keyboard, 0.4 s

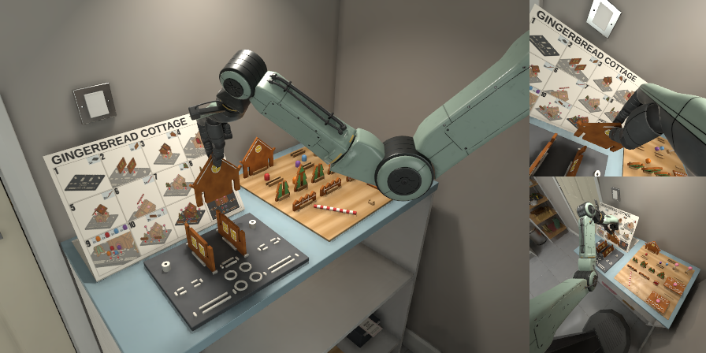R -132 412 808, -4 100 5, -50 -6 86, 0, tips 20 45 148, 22 66 150, 8 54 76, -14 52 68. Camera 631, -2 50 87, 100 4 0

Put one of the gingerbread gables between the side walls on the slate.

> a27 f11 s48
